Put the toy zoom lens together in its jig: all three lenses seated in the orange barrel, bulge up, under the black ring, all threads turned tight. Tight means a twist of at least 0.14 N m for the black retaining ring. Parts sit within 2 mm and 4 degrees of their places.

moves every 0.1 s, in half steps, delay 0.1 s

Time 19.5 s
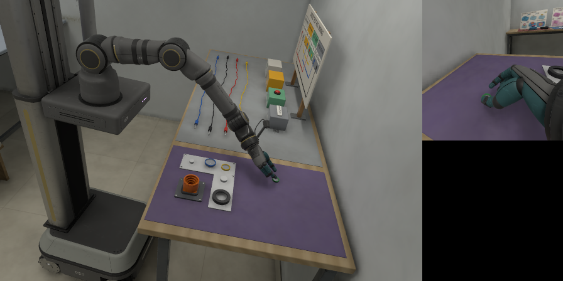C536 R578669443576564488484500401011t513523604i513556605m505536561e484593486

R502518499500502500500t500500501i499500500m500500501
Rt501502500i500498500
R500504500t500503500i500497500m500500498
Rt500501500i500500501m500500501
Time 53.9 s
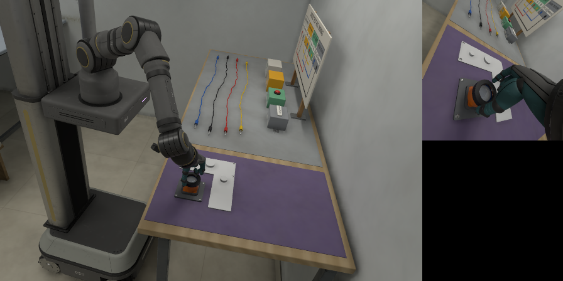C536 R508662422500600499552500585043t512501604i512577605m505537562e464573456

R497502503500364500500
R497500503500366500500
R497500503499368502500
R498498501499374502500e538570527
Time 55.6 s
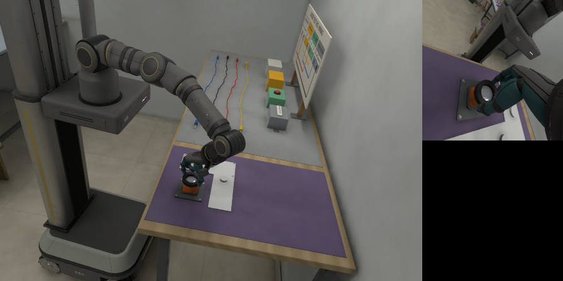C536 R507662422500600500429500570036t512506604i512571605m505537562e475595460

R500500500500538500500t501505500i501494500m500500499
R500500500500570500500t501511500i501489500m501500497
R500502500500602500500t501514500i501486499
R500502500501622498500m500500497
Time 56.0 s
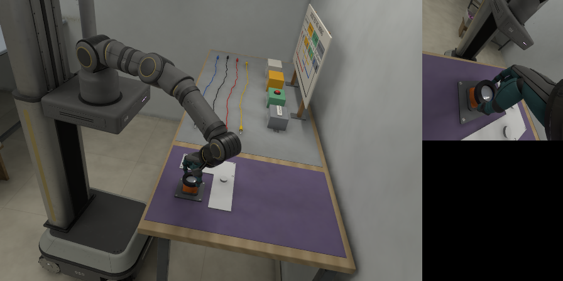C536 R507662422500600499454500589034t512506605i513570605m505537560e473593457

R501502498501634498500t502515499i501485498m500500497
R502502499501638498500
R501502498500640500500m500500497
R501500498500640500500
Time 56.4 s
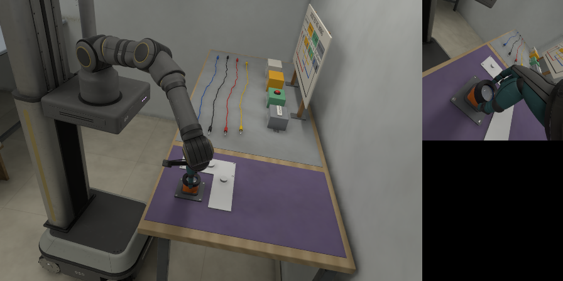C536 R507662422500600500519500598034t513507605i513570605m505537557e471584457

R500500500500638500500
R500500500500638500500t501514499m500500498
R500500500500638500500
R501500498500638500500
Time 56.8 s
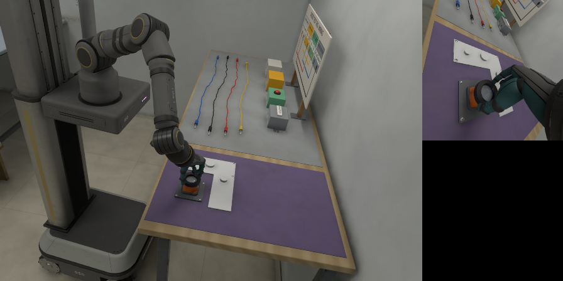C536 R508662422500600500589500546034t513506605i513569605m505537554e467566465

R498502499500636500500i501486499m500501498
R498502499500636500500
R498502499500636500500
R498502499500630500500
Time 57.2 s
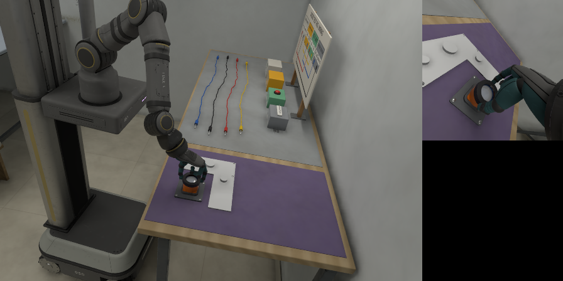C536 R507662422500600500595500469035t513506605i513569605m505538552e464557475

R498502501500606500500
R499502502499578502500
R500502500499556502500
R500500500498548501500
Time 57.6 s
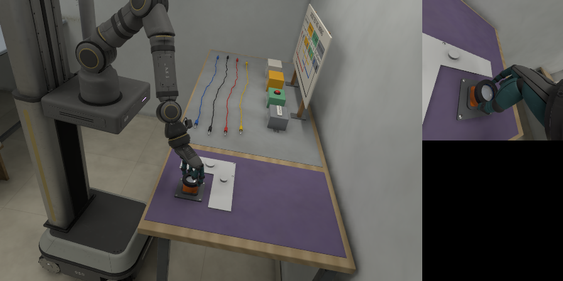C536 R507662422500600501566500425034t513507605i513570606m505538552e465555483

R502500501498544501500
R502500501498544501500
R502502499500544500500
R502502499500544500500
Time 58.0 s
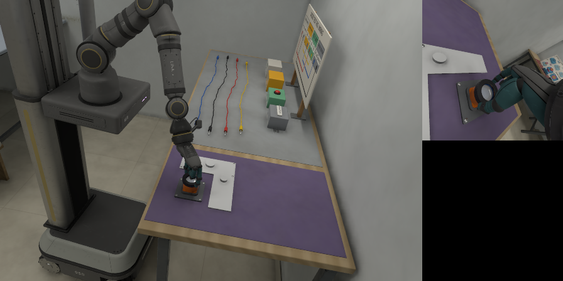C536 R507662422500600500547500412034t513508605i513570606m505538552e467556488

R502502499500544500500
R502500499499544502500
R502502499499544502500
R502500499499548502500e513520514
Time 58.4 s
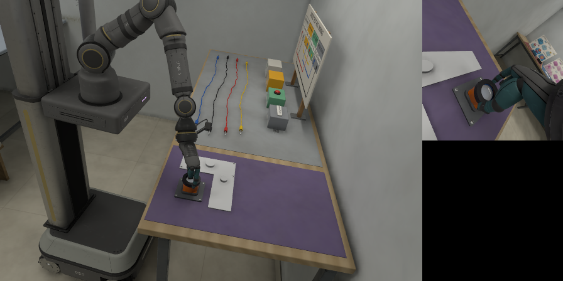C536 R507662422500600501522501403034t513508605i513570606m505538552e470558492

R502502499498574501500
R502500499498602501500e531544502
R502500499498626501500
R501500498500634500500
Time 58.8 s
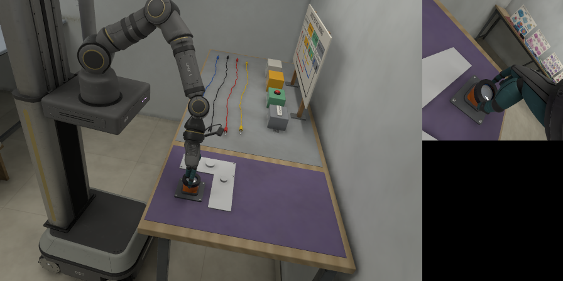C536 R507662422500600500468500405034t513507605i513570606m505538552e474565494

R501502498500636500500
R500502500500638500500
R502502501500638500500
R502502501502636501500
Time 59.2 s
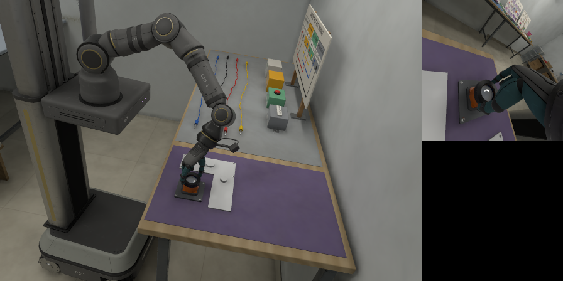C536 R507662422500600499410500456035t513507605i513569606m505538552e480578485

R501502498502630501500
R501502498502618501500
R501502498502594501500
R501500498500570500500
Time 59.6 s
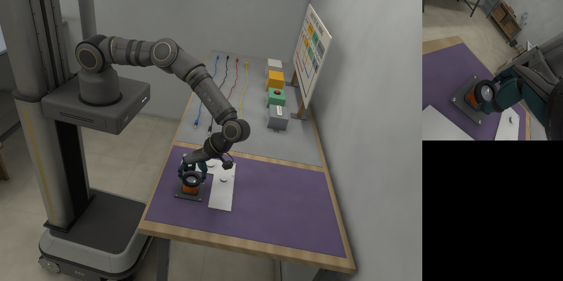C536 R507663422499600500403500524035t513507605i513569606m505538552e480590470

R501500498500540500500
hold
hold
hold
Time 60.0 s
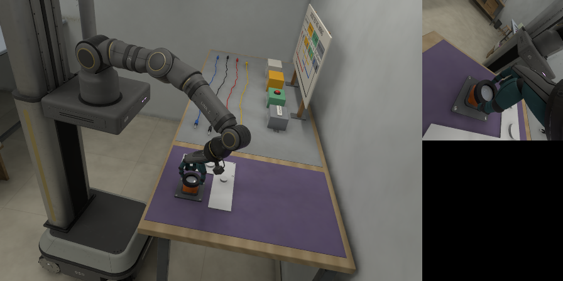C536 R507663422499600500409499540035t513507605i513569606m505538552e478593466

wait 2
Rt501511499i501489499
R501500498501494498500t500504500i500496500
R499500498501468498500t500499500i500501500
R499500498501436498500t500499500i500501500
R498500499499404498500t500498500i500501500
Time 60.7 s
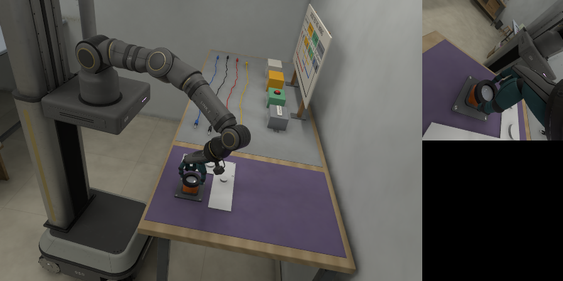C536 R507663422500600500405500532037t512505605i513571606m505538552e479591469

R500498500498382499500t500498500i500502500
R500498500498370499500t500496500i500505500m500500502
R500498500499364502500m500499505
R501498498499362502500t500498500
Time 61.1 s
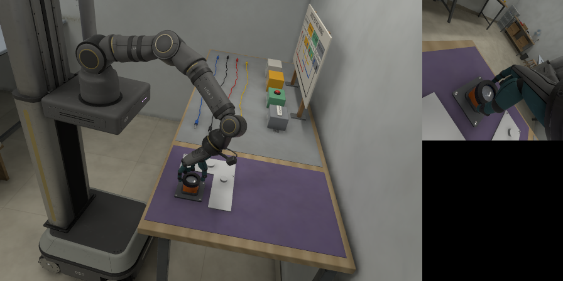C536 R507663422501600500403501478040t513503605i513574606m505538553e481582480

R501498498498362501500m500500505
R500498500498362499500m500500505
R500498500498362499500
R501500502498362499500m500499503
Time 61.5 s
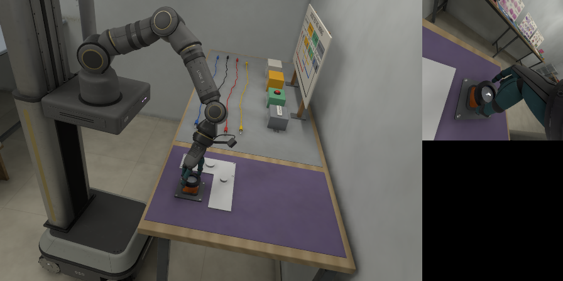C536 R507663421500600500447501415043t513501605i513577606m505537559e477569492

R502500501498364499500
R501500502500364500500m500500501
R500500500500364500500
R502498501501364498500e451466410
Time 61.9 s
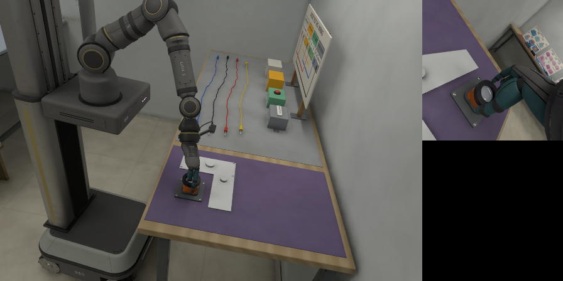C536 R507663421500600500531500405043t513501605i513577606m505536562e468557489

R502498499501364498500
R502498501501364498500e468500409
R501498502501364498500
R498500501502364499500
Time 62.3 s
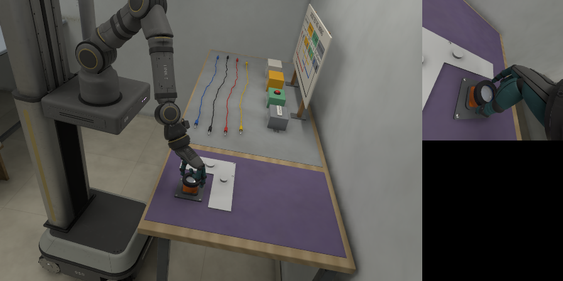C536 R508663421500600499589499454043t513501605i513577606m505537562e463556475

R498500501502364501500
R496502499501364502500
R496502499501364502500
R496502499499364502500
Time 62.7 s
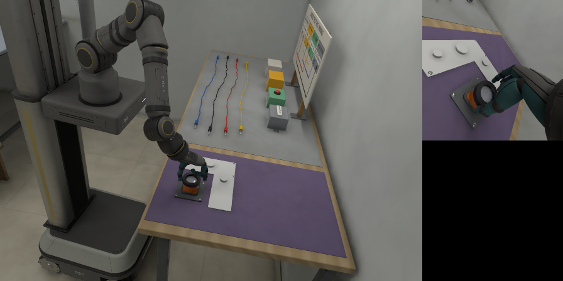C536 R508662422501600499598499521043t513501605i513577606m505537562e464561467

R496500499500364500500
R496500499500364500500
R498500499502364501500
R498500499499366502500
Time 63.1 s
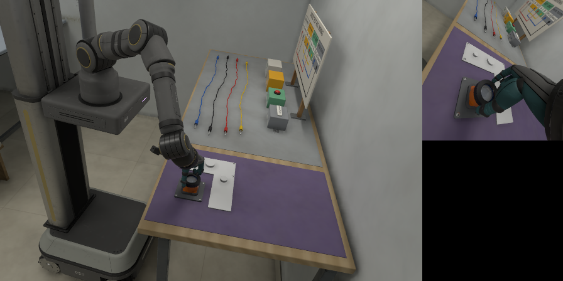C536 R507663422501600499546500589043t513501605i513577606m505537562e468578457

R498500499499366502500
R498500499500368500500
R500500500500374500500
R499498502500392500500
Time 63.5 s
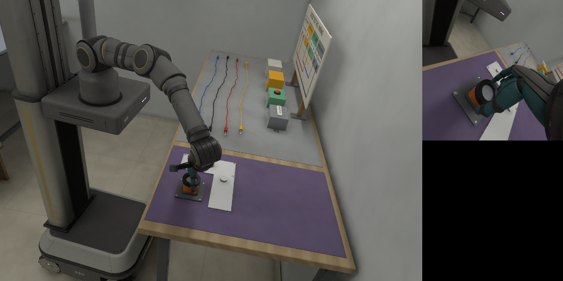C536 R507663422501600500471500596043t513501605i513577606m505537562e472592456

R501498502499416502500
R500498500499448502500
hold
R500500500500492500500
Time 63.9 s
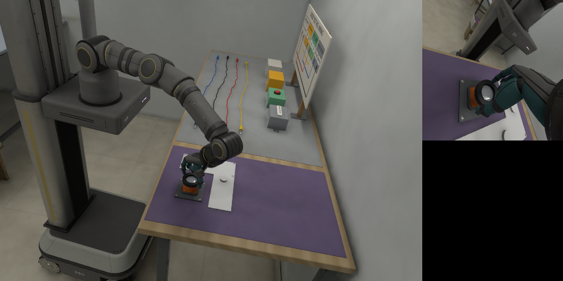C536 R507663422500600500431500572043t513501605i513577606m505537562e475595459

hold
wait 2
Rt500504500i500496500
hold
R498498499498502499500t500504500i500496500
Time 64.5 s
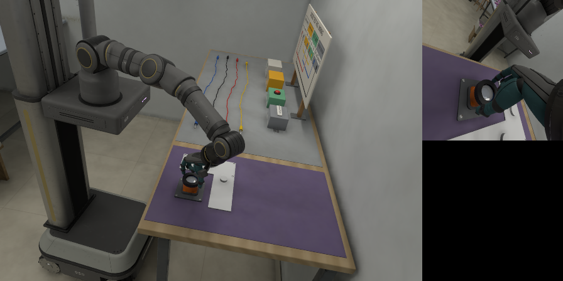C536 R507663422500600500430500571040t513503605i513575606m505537562e475595459

Rt500504500i500496500
R500498500498504499500i500496500
R500498500500512500500t500499500i500496500
R500498500500538500500t500502500i500497500
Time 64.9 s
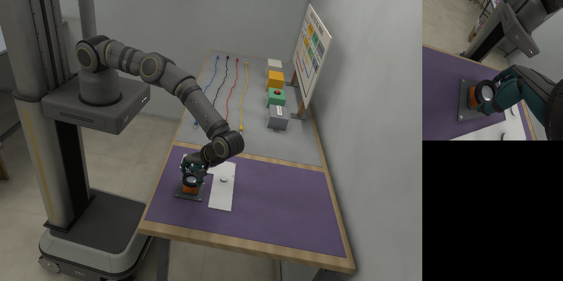C536 R507663422501600499431501572036t512506605i513571606m505537562e475594460

R500500500500570500500t500509500i500492500m500500498
R500500500500602500500t501515499i501488499m500500497
R500502500502624499500i501487499
R502502501502634499500t502514499i501485498m500500497
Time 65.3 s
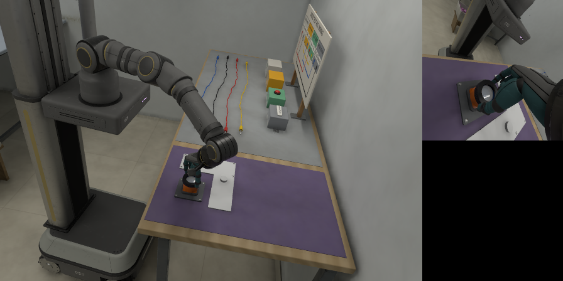C536 R507663422500600499465501594034t512507604i513570606m505537560e472590457

R502500501501638498500
R502500499500638500500m500500497
R501500498500638500500
R501500498502638499500
